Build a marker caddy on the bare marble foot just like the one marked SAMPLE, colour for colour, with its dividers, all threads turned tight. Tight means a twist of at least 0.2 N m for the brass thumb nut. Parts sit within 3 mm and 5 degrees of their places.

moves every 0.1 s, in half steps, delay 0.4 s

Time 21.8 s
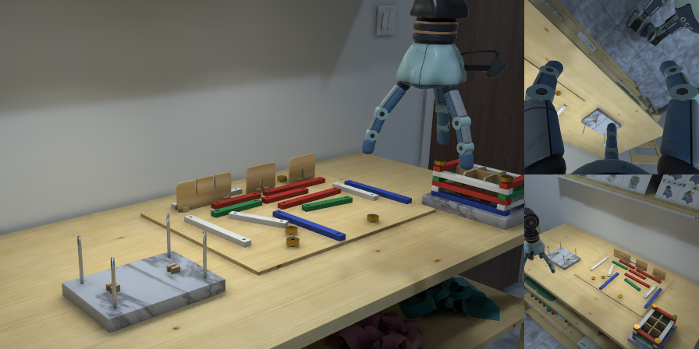C516 R557557484499600500446500416142t500418647i571541647m429541647e587457413

hold
R500492500
R497476501e500480500
R497462501e501460503
R495460502e500450504
R497470501500500500500e499454508
R503486499e500470506
R505500498
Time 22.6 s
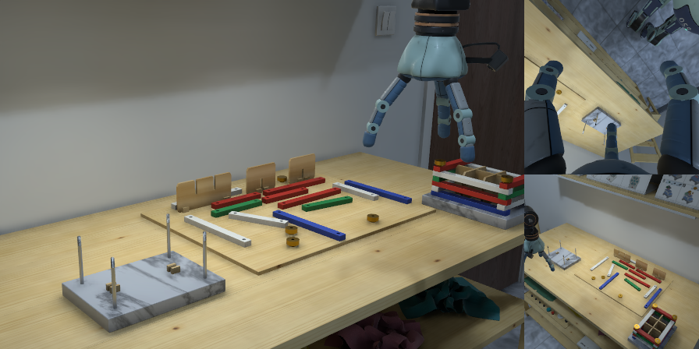C516 R557553484499600501446500416142t500418647i571541647m429541647e587456412

R505504498
hold
R501496498500500500500
Rt500501500i499500500m501500500
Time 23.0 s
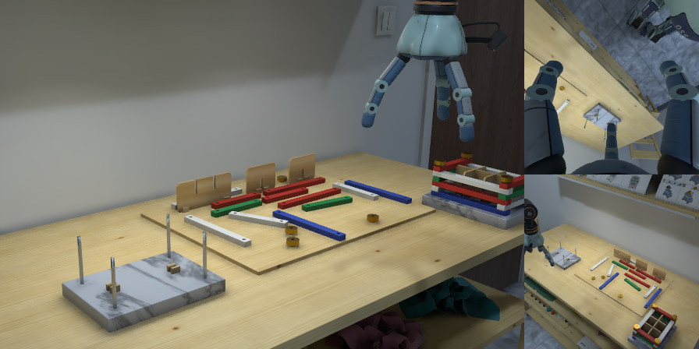C516 R556548485499600501446500416142t500418647i571541647m429541647e587446413

R489510502500502500500t500512500i490494500m510494500
R477526498500506500500
R460548498500512500500t500511500i491495500m509495500
R442566499500516500500t500507499i491495499m509495499
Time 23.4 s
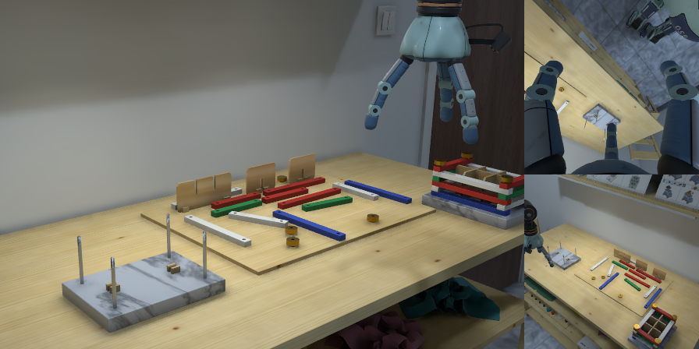C516 R557548484499600501446500416142t500418647i571541647m429541647e587446413

R425576501500520500500t500506500i491495500m509495500
R412578505500522500500t500505500i491495500m509495500
R403576508500522500500t500506500i490494500m510494500
R393570510502522501500t500507500i490494500m510494500
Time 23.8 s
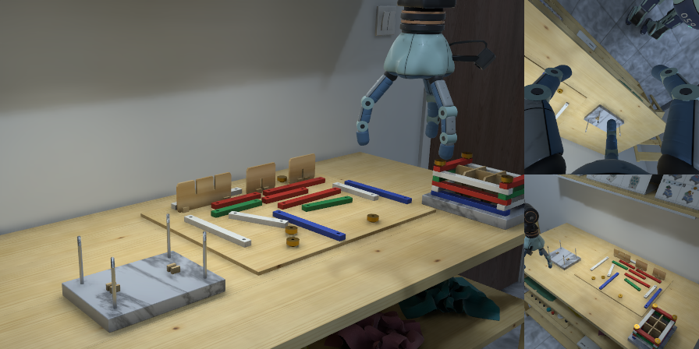C516 R550556484500600500440500420123t500431647i560535647m440535647e585447417

R386562512501522503500t500508500i490494500m510494500
R384554511501520503500t500508500i490494500m510494500
R383544509501518503500t500508500i490494500m510494500
R380536505499518502500t500508500i490494500m510494500
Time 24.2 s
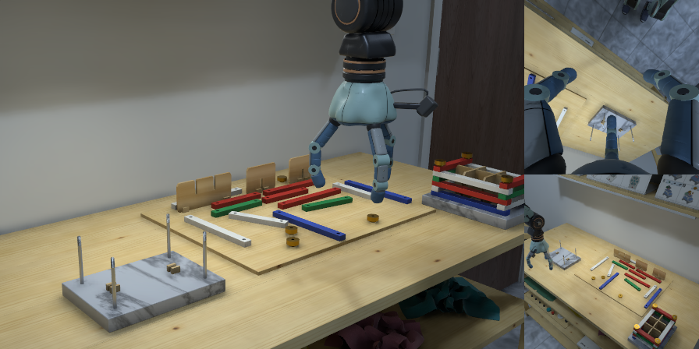C516 R531573485501600500428501430101t500438647i549528647m451528647e572453432

R387528504499518502500t500508500i489494500m511494500
R400520502501516503500t500511500i489494500m511494500
R420512501501512503500t500512500i489494500m511494500
R442508499501508503500t500512500i495497500m505497500
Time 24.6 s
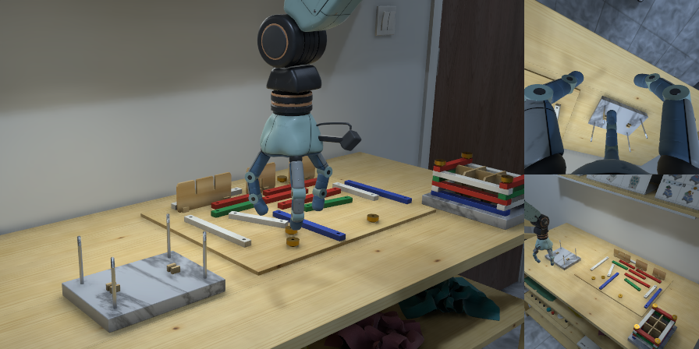C516 R505584487501600500419501442076t500448647i537521647m463522647e555464442

R468504500t500512500i495497500m505497500
R487500501t500513500
Rt500504498i492495497m508495497
R500500500t500513495i481489491m519489491
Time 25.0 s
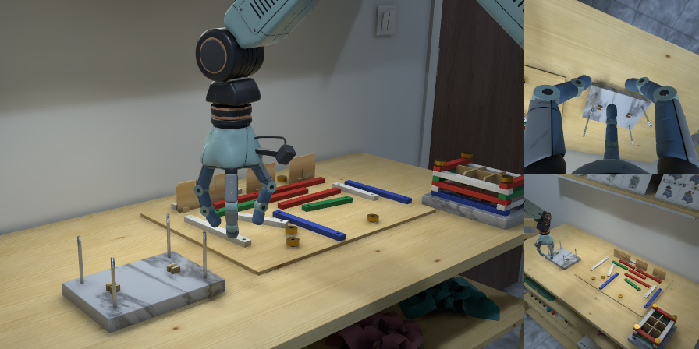C516 R484588487501600500413501452047t500462647i525514647m475514647e540476445

Rt500504499i495497498m505497498
Rt500510497i492495496m508495496 B501499499
Rt500497503i511506505m489506505 B502496497
B504491495
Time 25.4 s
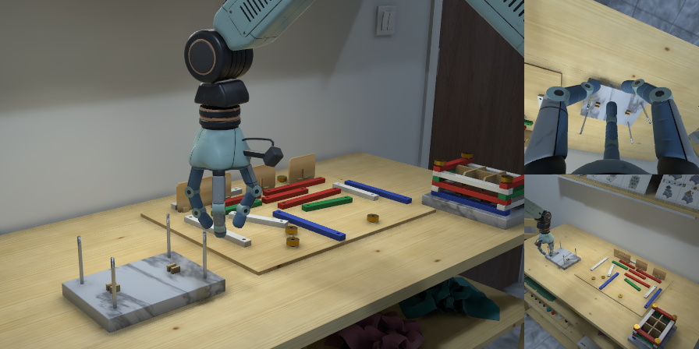C516 R483588487500600500412500452028t500473645i517510644m483510644e540477445

B507486493
B509482490
B511479487
B513475485
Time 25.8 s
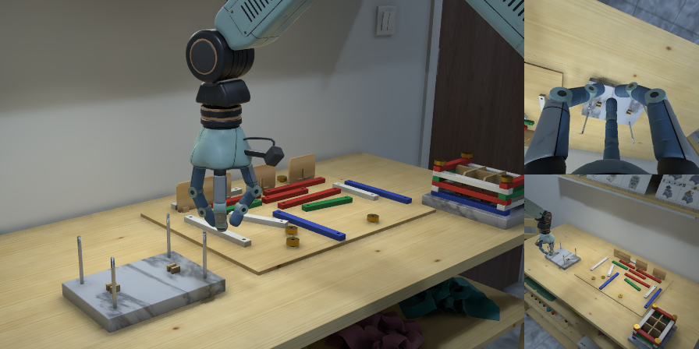C516 R483588490500600500412500452026t500477646i517510645m483510645e540477448

B514472484
B515469483
B516467481
B518465479
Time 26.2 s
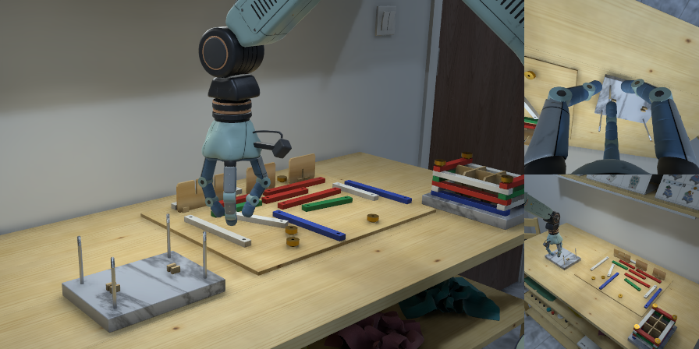C516 R487588502500600500411500455033t500475647i521512647m479512647e542477456

B518464479
B518463479
B519463478
B519462477
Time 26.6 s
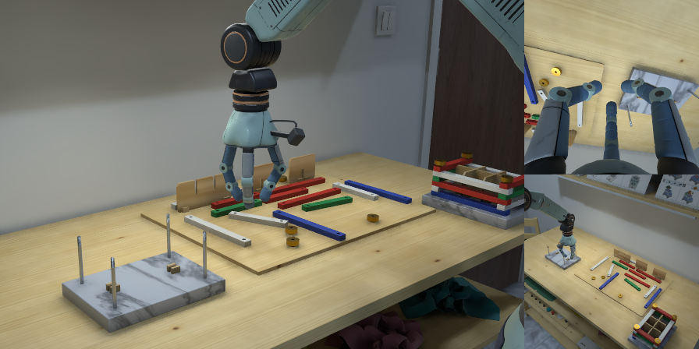C516 R494588524500600500408500460033t500475647i522512647m479512647e547477474

B518463479
B518464480
B517466480
B516468481
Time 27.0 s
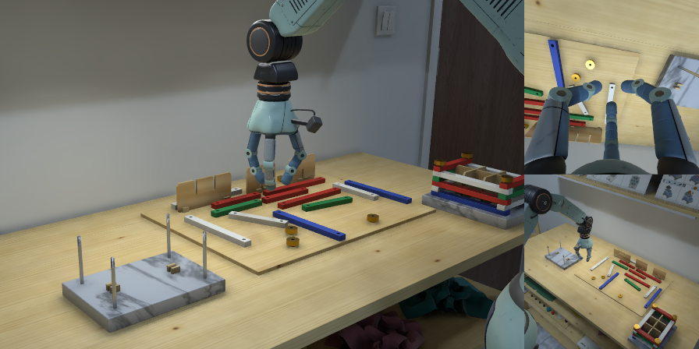C516 R505588548500600500406500466033t500475647i522512647m478512647e553477495

B514471483
B513474485
B511478487
B509482489
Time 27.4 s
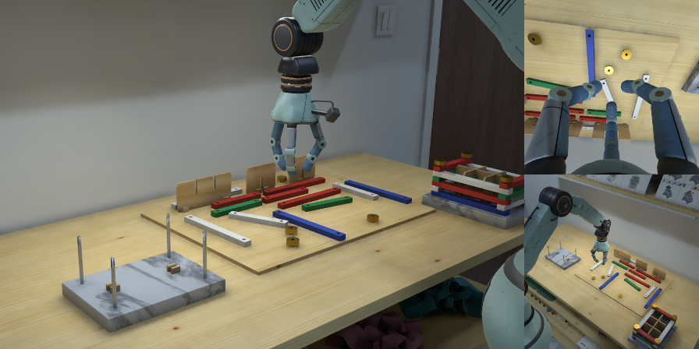C516 R516588571500600500404500472033t500475647i522512647m478512647e561477515

B508485491
B506489494
B503494497
hold
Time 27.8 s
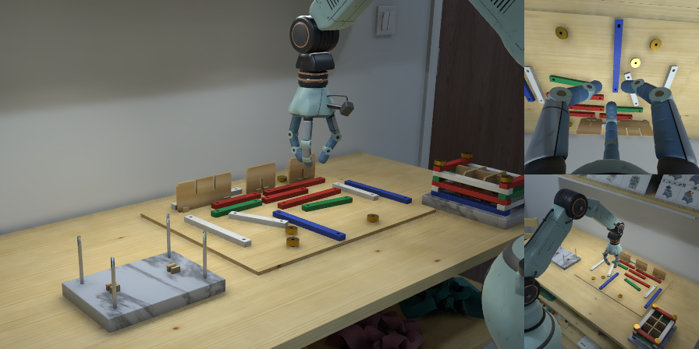C516 R524588586500600500403500477033t500475647i522512647m478512647e568477529

hold
hold
hold
hold
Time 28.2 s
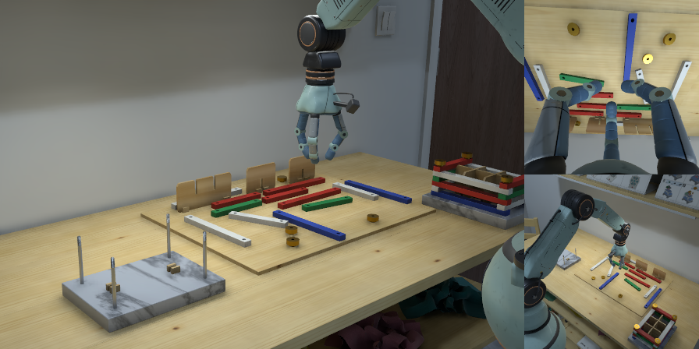C516 R528588592500600500402500478033t500475647i522512647m478512647e571477535

hold
hold
E504501
E524507
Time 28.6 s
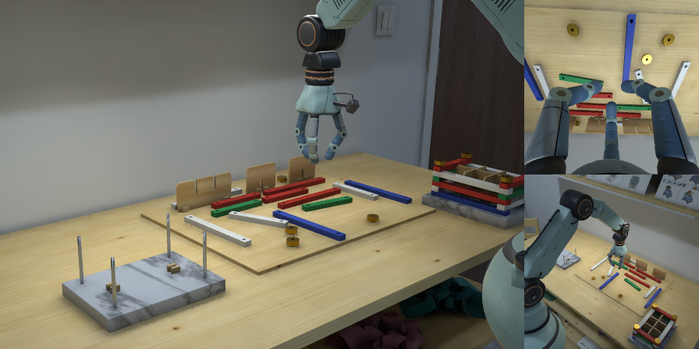C516 R528588592500600500402500478033t500475647i522512647m478512647e571477535

E555516
E588526
E610532
E614533
E599529
E567519
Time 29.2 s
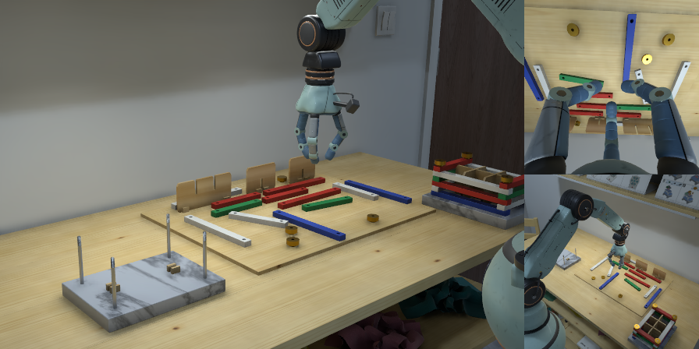C516 R528588592500600500402500478033t500475647i522512647m478512647e571477535

hold
hold
hold
hold
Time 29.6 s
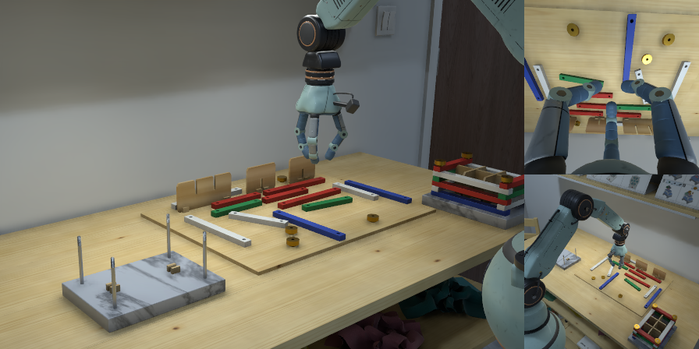C516 R528588592500600500402500478033t500475647i522512647m478512647e571477535

hold
hold
R493484510
R484472523
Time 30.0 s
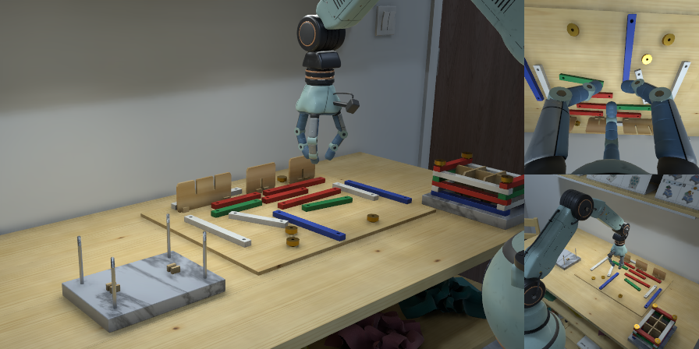C516 R528588592500600500402500478033t500475647i522512647m478512647e571477535

R468480545
R452498568500502500500
R443512583
R440520586500502500500
R445522578501502501500
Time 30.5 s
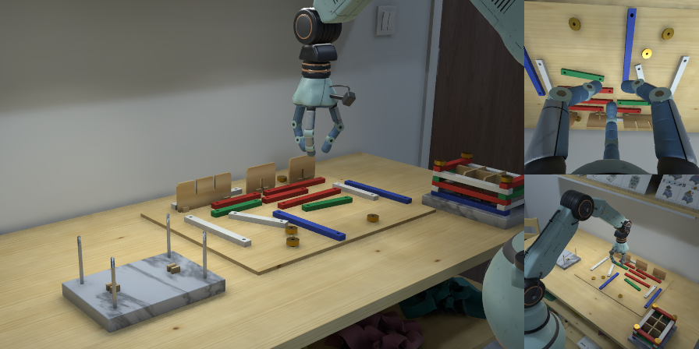C516 R525584595500600500402500478033t500475647i522512647m478512647e570477536

R453522566
R456522560504502504500
R455528565516502512500
R452534568524502518500
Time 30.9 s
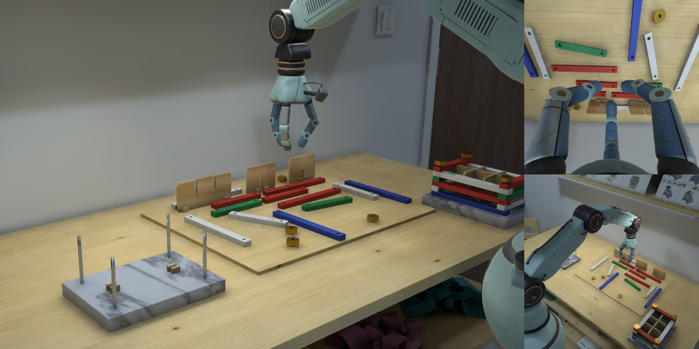C516 R513587613501600499402500480034t500475647i522512647m478512647e563495546

R456536563527500521500
R463538553526500519500
R475536535517500514500
R486532517510500507500
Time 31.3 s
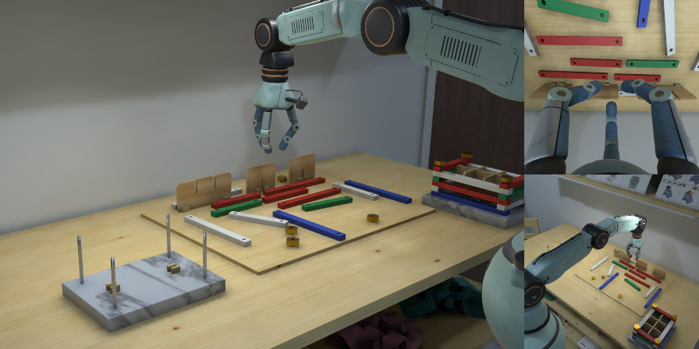C516 R502593629493599508402495481034t500475647i522512647m478512647e558524554

R495516509
hold
hold
R497510500501502501500
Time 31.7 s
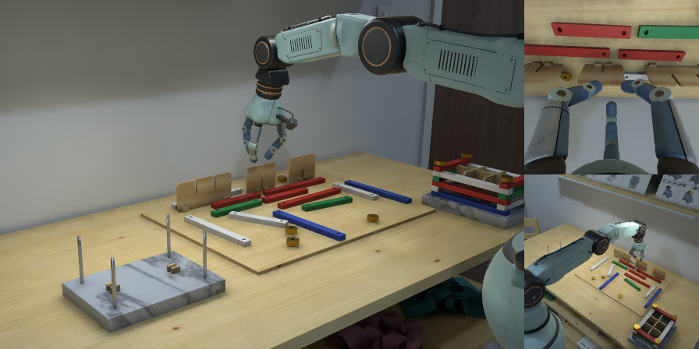C516 R496600636484597520403489480034t500475647i522512647m478512647e557529555

R497520500
R499528499501502501500
R499532499
R499534499
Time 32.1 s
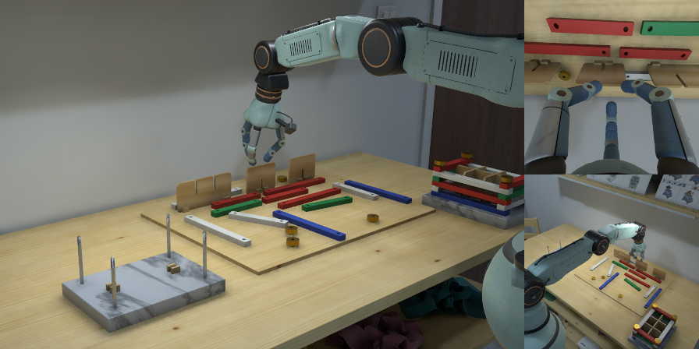C516 R495601637484596522403488480034t500475647i522512647m478512647e557529555

R500536500
R500532500
R500530500501500501500
R500524500
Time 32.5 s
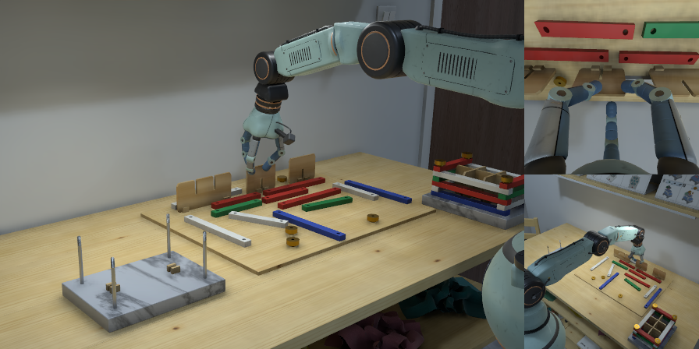C516 R495607637483596523403488481034t500475647i522512647m478512647e557531555

R500520500
hold
hold
hold
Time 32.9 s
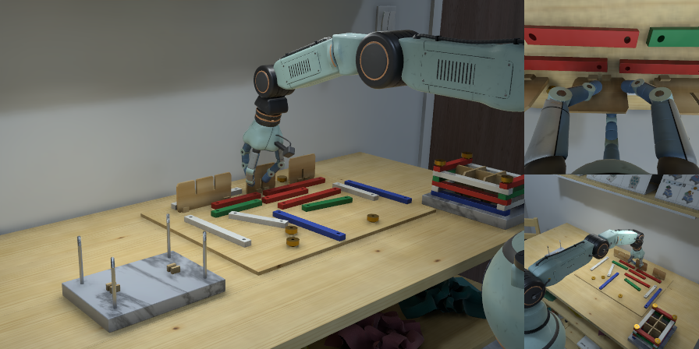C516 R495615637483596523403487481034t500475647i522512647m478512647e557535555

R500500500
hold
R501500499
R503500497497498500500
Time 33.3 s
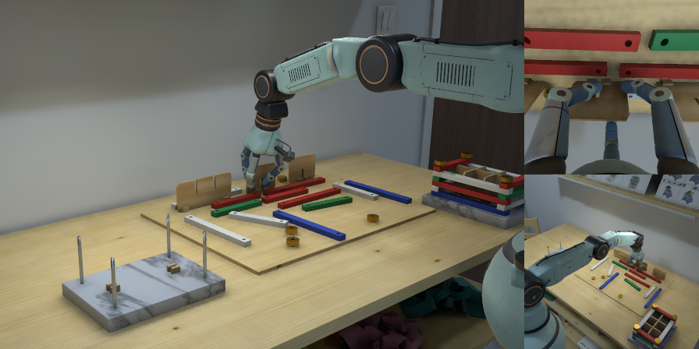C516 R495616637483596523403487481034t500475647i522512647m478512647e557537555

R506500494496498499500
R508500491494500494500
R512496487493500493500
R515498484491500495500
R517496483490500493500
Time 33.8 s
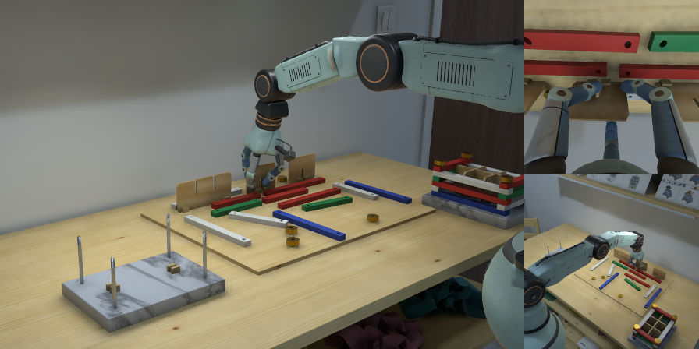C516 R495616636483596522403487480034t500475647i522512647m478512647e557536555

R519498480488500492500
R519498477488500492500m505497498
R523498473487500490500m510494497
R528498471486500489500m517491496
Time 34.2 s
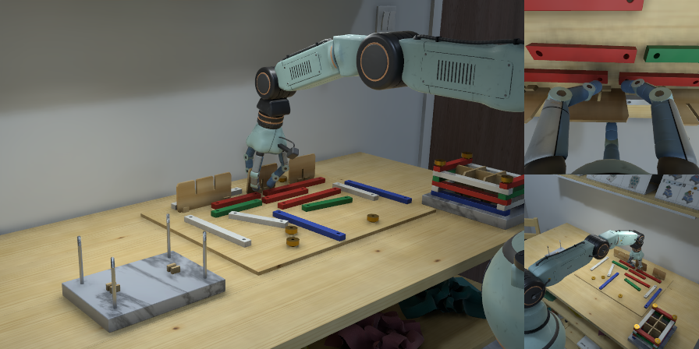C516 R498616634487598517402490481035t500475647i522512647m476514648e557535555

R528498471486500489500m521489494
R528500471487500490500m522488493
R526500470490500490500m522488493
R526500470493500493500m521488492
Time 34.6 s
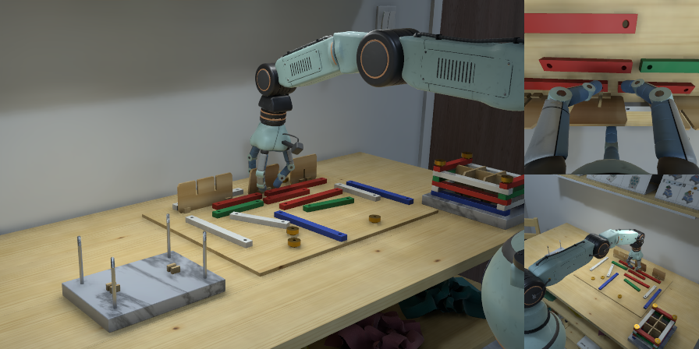C516 R502615629493599509402494482044t500475647i522512647m465520650e557534555

R526500470m519490493
R526498473m517491493
R523498475
R521498478
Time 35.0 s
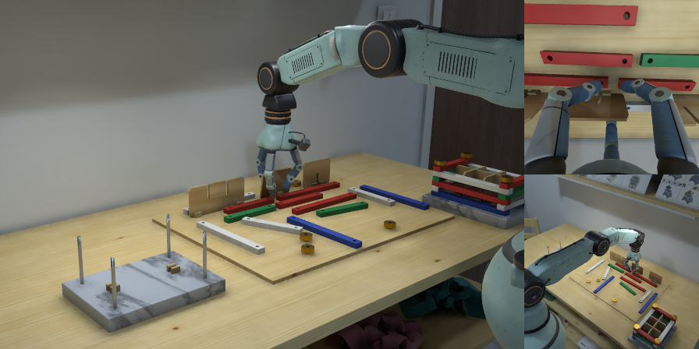C516 R508615622499600501402499482035t500475647i522512647m476513647e558527555

R518498478m511494495
R515498481m510495495
R514500486m509495496
R510500490m508496496
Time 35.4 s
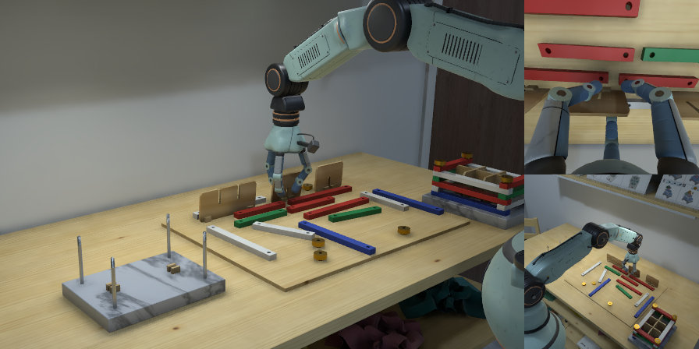C516 R512615618499600500402500482031t500475647i522512647m482511646e559519554

R507500493
R506500494m508496496
Rm508496496
Rm508496496
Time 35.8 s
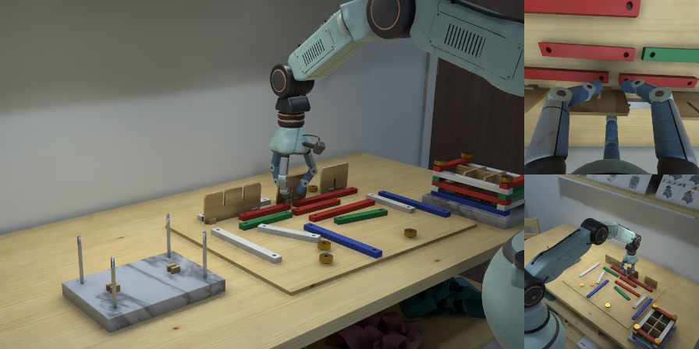C516 R515615615499600500402500482031t500475647i522512647m482511646e560513553

hold
Rm508496497
hold
Rm507496497
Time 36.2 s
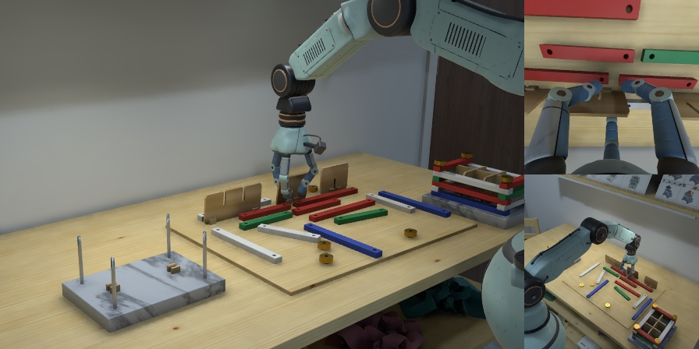C516 R515615615500600500402500482033t500475647i522512647m480512646e560512552

hold
R501496499
R499488501
R496476504
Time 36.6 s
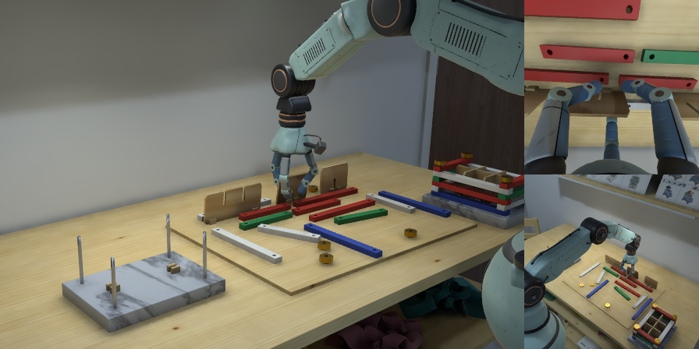C516 R515615614500600500402500482033t500475647i522512647m479512646e560512552

R497464503m506496498
R500458503m503497499
R501456501m501499500
R500460500m499500501
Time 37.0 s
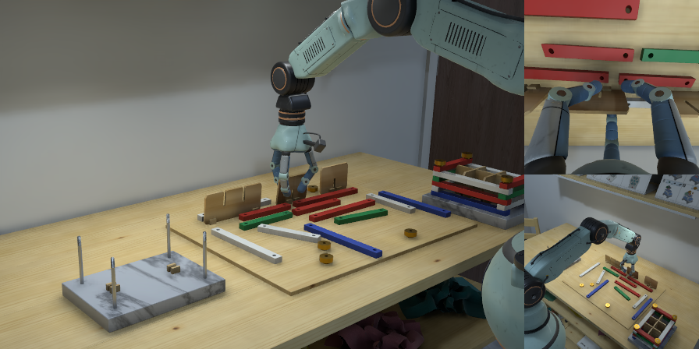C516 R515613615500600500402500482032t500475647i522512647m481511645e560512552

R500464500m496503502
R500476500m495504502
R500488500m495503502
hold
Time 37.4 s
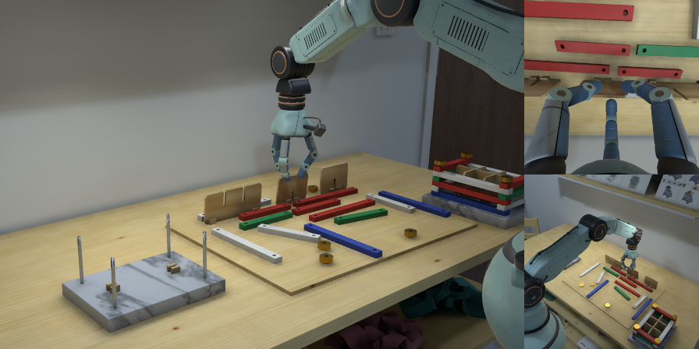C516 R515604615500600500402500482029t500475647i522512647m484509644e561507551

R500500500
hold
R506494500
R517480502500496500500
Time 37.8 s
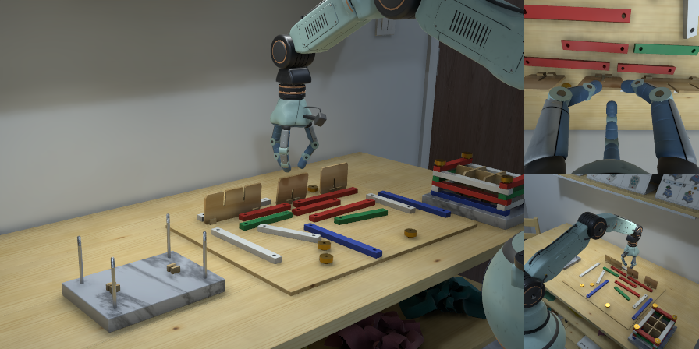C516 R515599615500600500402500482033t500475647i522512647m479512647e562504550

R541476503500490500500
R572488505500484500500
R596504506500480500500
R608514506499476499500
R609520507499476499500
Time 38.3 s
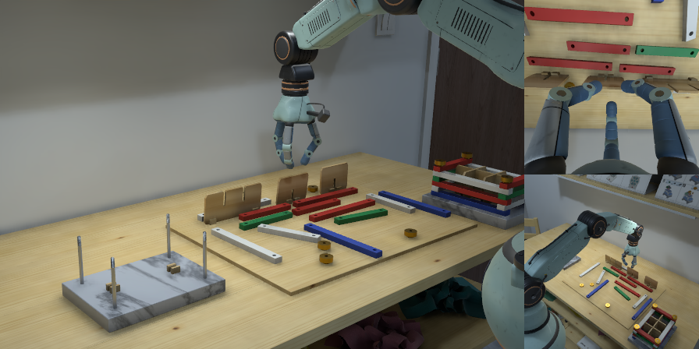C516 R517597615500600500402500480033t500475647i522512647m479512647e563502550

R609526507500476500500
R609528507500476500500
R605528506499478499500
R599530506500478497500
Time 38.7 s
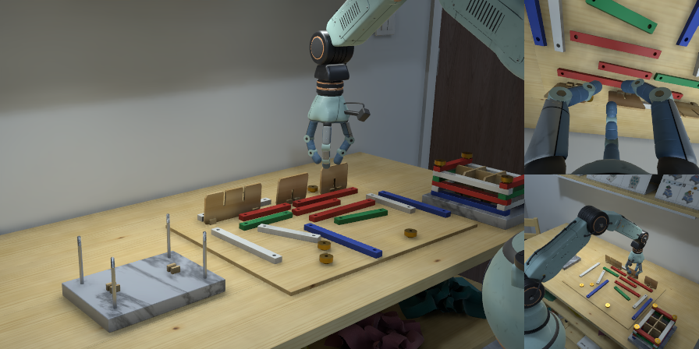C516 R538598617500600500407500464033t500475647i522512647m479512647e572493551

R594532506501480499500
R586534505500482500500
R579536504500482500500
R562536504500486500500
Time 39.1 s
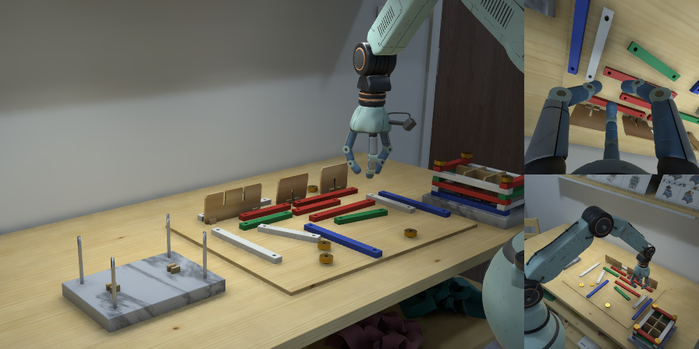C516 R562604618500600500414499449033t500475647i522512647m479512647e583489553

R538536503499492499500
R518528501
R506514500501498499500
hold
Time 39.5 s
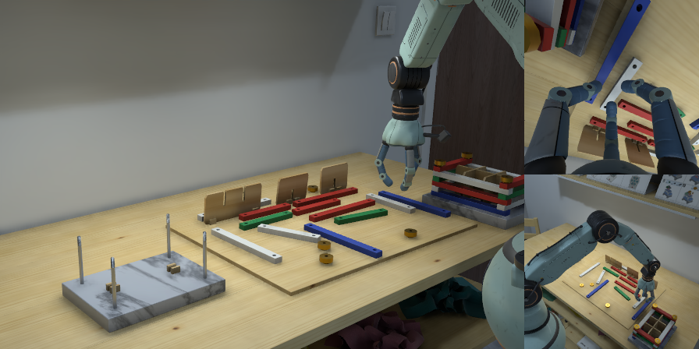C516 R580612620499600500422499437033t500475647i522512647m479512647e592490557

hold
R496498499499502501500
R492498500496502504500
R487498499494500506500
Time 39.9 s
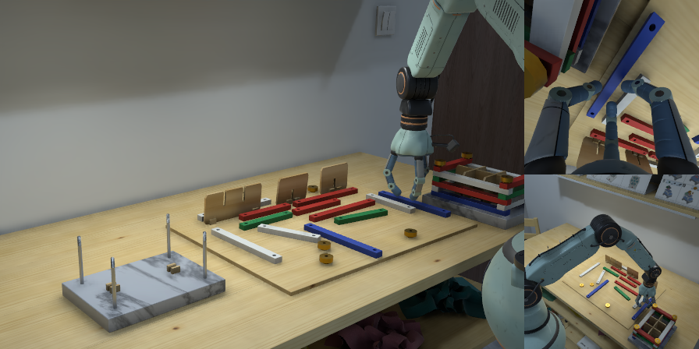C516 R584617620500600500424500435033t500475647i522512647m479512647e594493560

R484500499495500509500
R483498500493502510500
R483498500492502509500
R482498499492500509500
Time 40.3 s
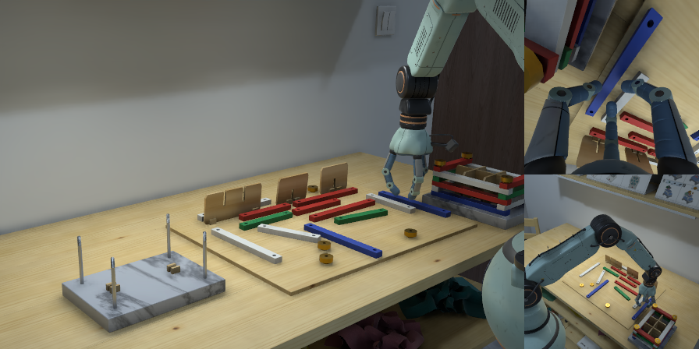C516 R583616620498600498424497435033t500475647i522512647m479512647e594494560

R482498499493500510500
R483496500493502510500
R483496500492502509500
R483500500492500509500
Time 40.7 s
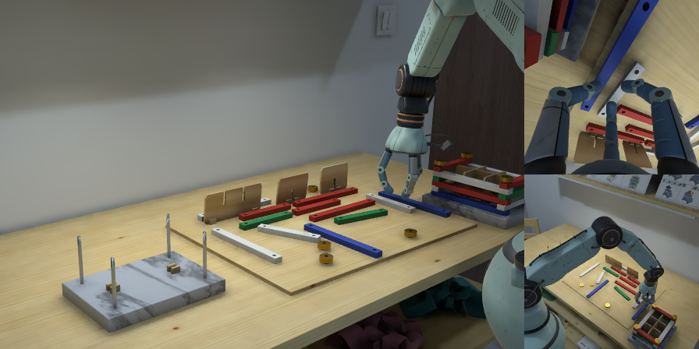C516 R579616620492599493424489436033t500475647i522512647m479512647e595495561

R484502499493500510500
R489502500496502507500
R492504500496502504500
hold
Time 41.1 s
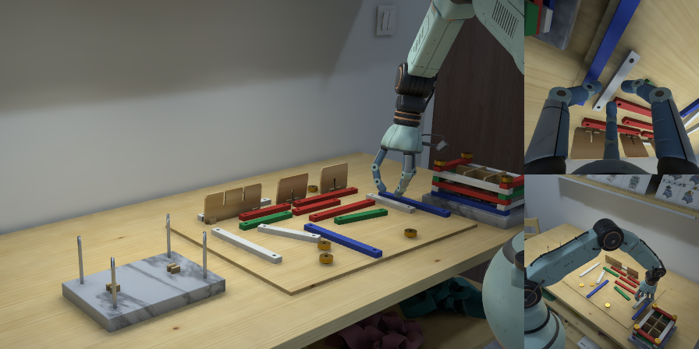C516 R575615619485598487425480437033t500475647i522512647m479512647e595498562

hold
hold
hold
R500504500
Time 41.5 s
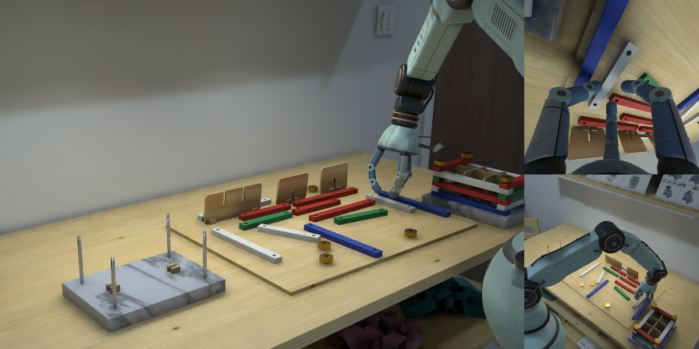C516 R572616619480597484425474439033t500475647i522512647m479512647e595500563

R500508500
R500510500
R500510500501498501500
R500508500
R501508499
hold
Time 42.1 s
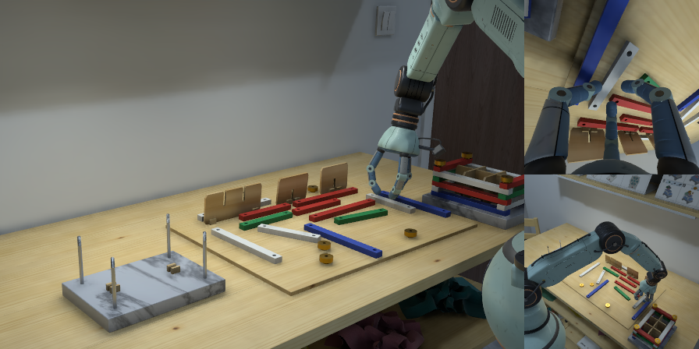C516 R572617619480597484425474439033t500475647i522512647m479512647e595501564

hold
hold
R497500500499500499500
R496500499
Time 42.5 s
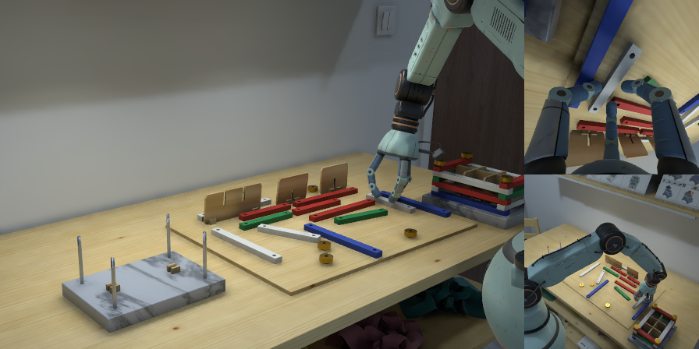C516 R572619619480597484426474438033t500475647i522512647m479512647e595502564

R493500493
R491500492
R490500493
R493500496
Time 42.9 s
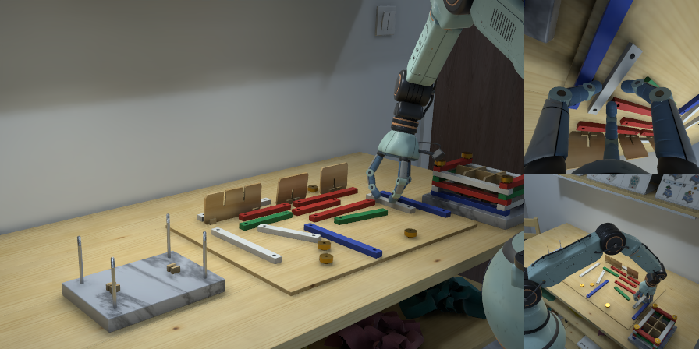C516 R572619619480597483426474438033t500475647i522512647m479512647e595502564

R497500497
hold
hold
hold
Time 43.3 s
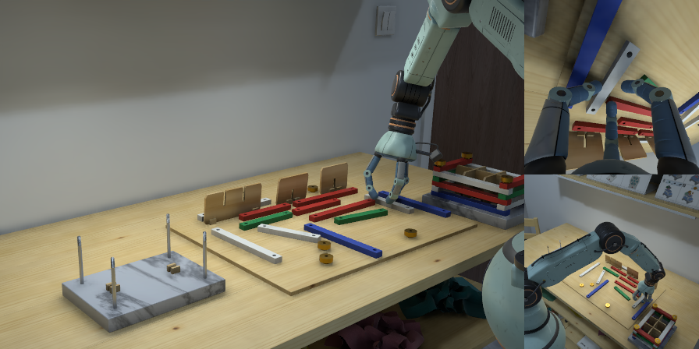C516 R570619617480597483426474438033t500475647i522512647m479512647e594502564

R504492501501500499500t500497500i503502500m497502500
R509484503503502497500
R513488504506502494500
R516496504505500491500i501501500
R517498502505498491500
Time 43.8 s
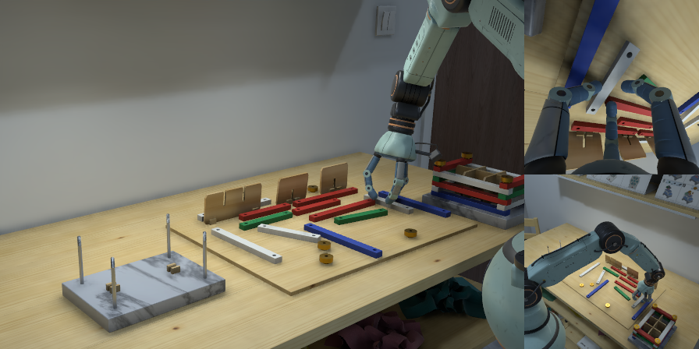C516 R570619617481597483426474438033t500475647i522512647m479512647e594501563

R518500504508500491500
R520500505510500490500
R520500502507500490500
R518500504507500490500
